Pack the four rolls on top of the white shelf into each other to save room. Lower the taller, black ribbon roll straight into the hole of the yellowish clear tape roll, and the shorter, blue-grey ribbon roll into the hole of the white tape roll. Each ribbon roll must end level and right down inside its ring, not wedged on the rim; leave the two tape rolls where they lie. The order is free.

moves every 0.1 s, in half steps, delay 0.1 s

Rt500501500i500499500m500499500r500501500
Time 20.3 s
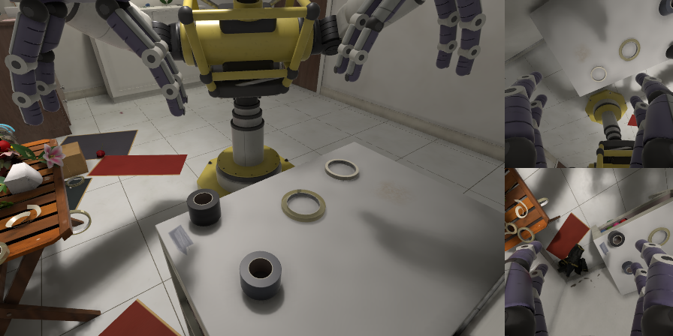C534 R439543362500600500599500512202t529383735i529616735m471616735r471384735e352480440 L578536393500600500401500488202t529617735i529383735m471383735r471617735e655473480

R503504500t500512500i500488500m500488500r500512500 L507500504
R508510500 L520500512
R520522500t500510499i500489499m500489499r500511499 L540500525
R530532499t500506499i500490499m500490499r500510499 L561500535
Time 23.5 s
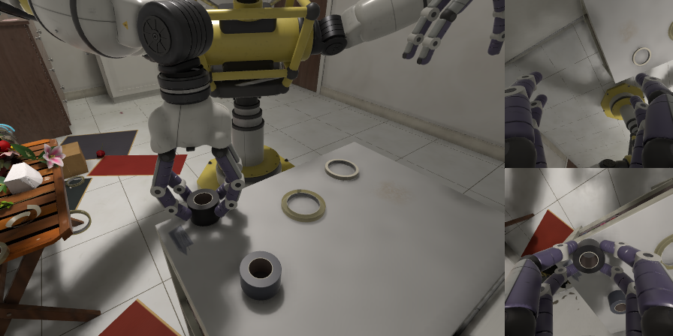C534 R473599362500600500599500512047t530464735i529537735m471536735r471464735e373498421 L630536424500600500401500488202t529617735i529383735m471383735r471617735e691489518

Rt500507497i500488496m500488496r500512496
Rt500510496i500485495m500486495r500515495
R503490500t500509497m500487496
R510476502
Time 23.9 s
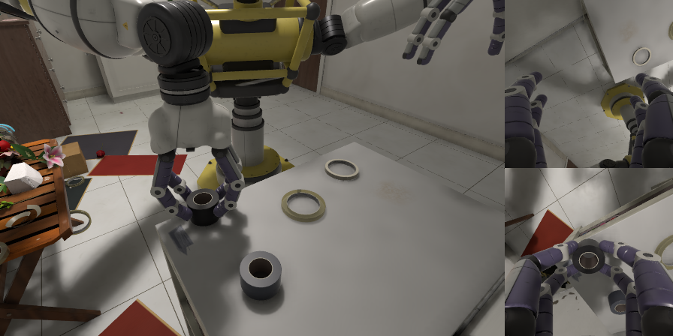C534 R473600362500600500599500512044t530465733i529535733m471534733r471465733e373498421 L630536424500600500401500488202t529617735i529383735m471383735r471617735e691489518

R534462504
R564458506e555478494
R590466508e579478490
R604478511e591486488
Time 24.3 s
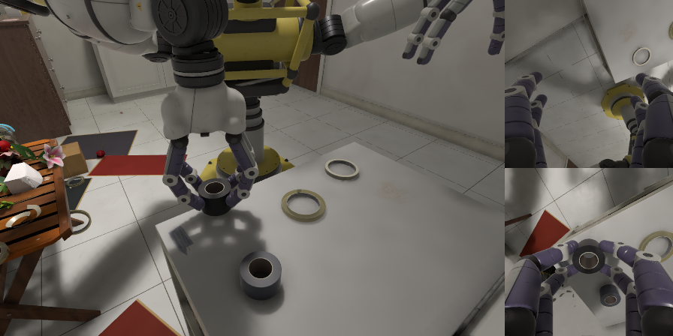C534 R483592362500600500599500512043t530465733i529534733m471534733r471466733e378495421 L630536424500600500401500488202t529617735i529383735m471383735r471617735e691489518

R611490512e597498485
R617496512e601498489
R614500512e599504491
R613506511e596510494
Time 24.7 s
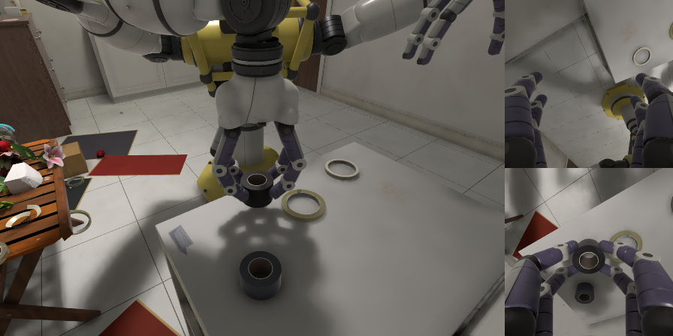C534 R506590365499600501599501512043t530465733i529533733m471534733r471466733e400494418 L630536424500600500401500488202t529617735i529383735m471383735r471617735e691489518

R603512509e591512496
R588514508i500490497r500511497e572512500
R564514506e548510501 L500498500
R537518504
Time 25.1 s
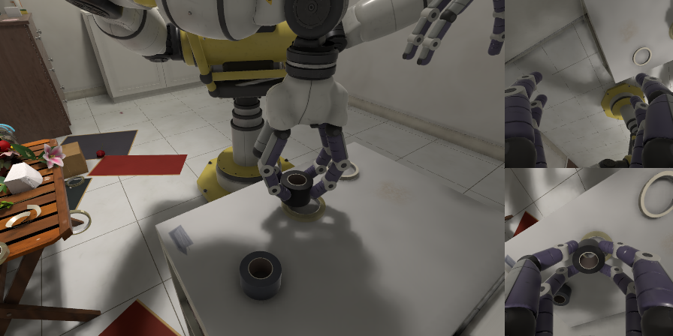C534 R527592368499600501599501512042t530465733i529533733m471534733r471467733e421497417 L630536424500600500401500488202t529617735i529383735m471383735r471617735e691489518

R516516502
R504508499
hold
hold
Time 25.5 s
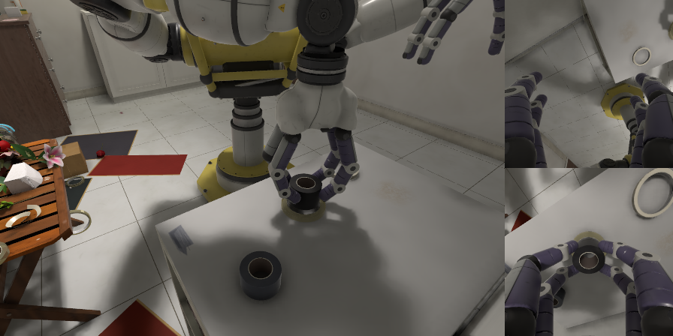C534 R531594368499600500599501512041t530465733i529532733m471534733r471468733e425499417 L630536424500600500401500488202t529617735i529383735m471383735r471617735e691490518

Rr501508498
hold
hold
R499508499
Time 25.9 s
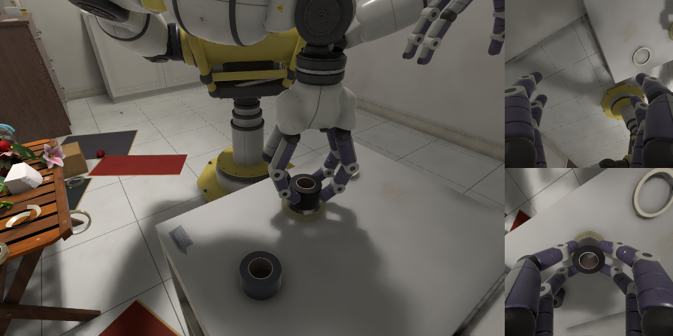C534 R530594368500600500599500512041t530465733i529532733m471534733r471468733e424499417 L630536424500600500401500488202t529617735i529383735m471383735r471617735e691490518

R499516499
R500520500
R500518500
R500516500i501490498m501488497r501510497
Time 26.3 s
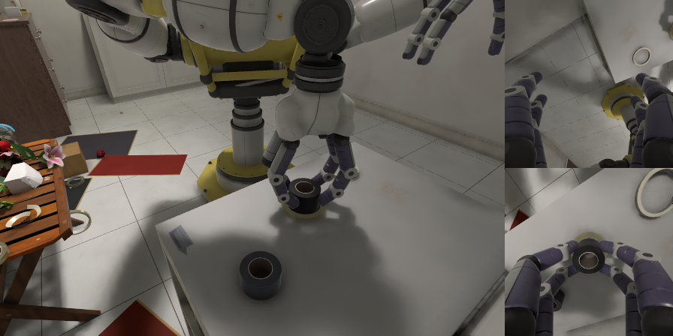C534 R530598368500600500599500512042t530465733i529533733m471534733r471467733e424500416 L630536424500600500401500488202t529617735i529383735m471383735r471617735e691490518

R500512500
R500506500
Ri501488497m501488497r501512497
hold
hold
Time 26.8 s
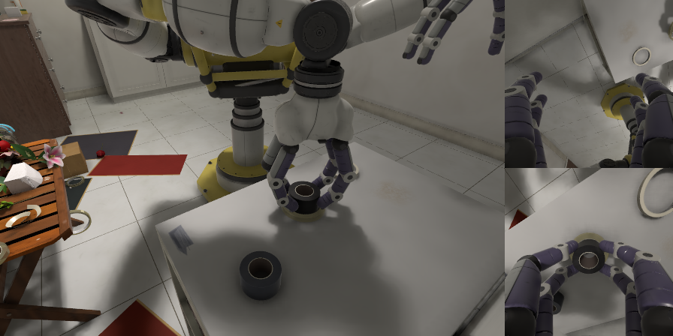C534 R530600368500600500599500512044t530465733i529535734m471534734r471466734e424502416 L630536424500600500401500488202t529617735i529383735m471383735r471617735e691490518

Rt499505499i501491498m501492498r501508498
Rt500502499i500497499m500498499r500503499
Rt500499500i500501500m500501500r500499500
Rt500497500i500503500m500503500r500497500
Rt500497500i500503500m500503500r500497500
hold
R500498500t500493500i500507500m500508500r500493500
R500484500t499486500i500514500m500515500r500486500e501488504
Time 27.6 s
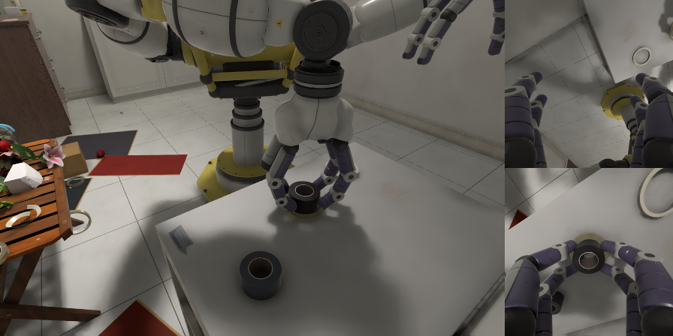C534 R530600368500600500599500512054t531460734i529540734m471539734r471461734e424502416 L630536424500600500401500488202t529617735i529383735m471383735r471617735e691490518

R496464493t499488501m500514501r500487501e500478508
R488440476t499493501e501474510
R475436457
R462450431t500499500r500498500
